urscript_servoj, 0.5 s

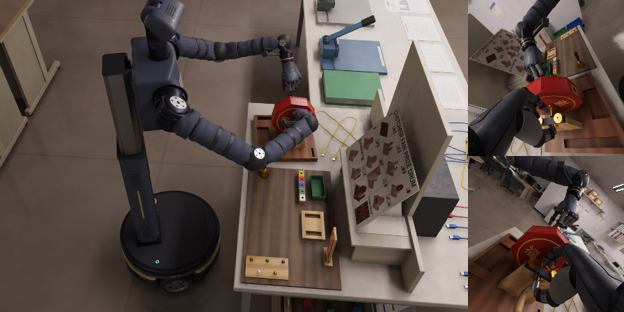R joints 61 26 -68 67 109 -52 -61, 612 -28 176, 5 29 -96, 17 94 29, 51, tips 15 14 124, 24 80 125, 7 80 125, -10 40 66, -21 39 59. L joints 55 26 -36 71 77 -87 -53, 612 155 225, -1 0 -100, -19 98 0, 17, tips 15 -24 124, 15 -69 125, 6 -44 74, -10 -40 65, -21 -39 59. Torso joints 755. Base. Camera 45 -1425 1535, 14 67 -73, 98 -18 2
servoj([1.0718, 0.4583, -1.1913, 1.1677, 1.8951, -0.9100, -1.0623]) # right
rq_move(120) # right
set_thumb([0.015, 0.014, 0.124]) # right
set_index([0.024, 0.080, 0.125]) # right
set_middle([0.007, 0.080, 0.125]) # right
set_ring([-0.010, 0.040, 0.066]) # right
set_little([-0.021, 0.039, 0.059]) # right
servoj([0.9561, 0.4521, -0.6252, 1.2398, 1.3371, -1.5203, -0.9218]) # left
rq_move(210) # left
set_thumb([0.015, -0.024, 0.124]) # left
set_index([0.015, -0.069, 0.125]) # left
set_middle([0.006, -0.044, 0.074]) # left
set_ring([-0.010, -0.040, 0.065]) # left
set_little([-0.021, -0.039, 0.059]) # left
set_torso([0.755])
set_base([0.000, 0.000, 0.0000])

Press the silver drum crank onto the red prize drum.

servoj([1.0593, 0.4356, -1.2125, 1.1263, 1.9193, -0.8950, -1.1131]) # right
set_thumb([0.015, 0.014, 0.125]) # right
set_index([0.015, -0.068, 0.125]) # left
set_little([-0.021, -0.038, 0.058]) # left
set_base([0.000, 0.000, 0.0003])
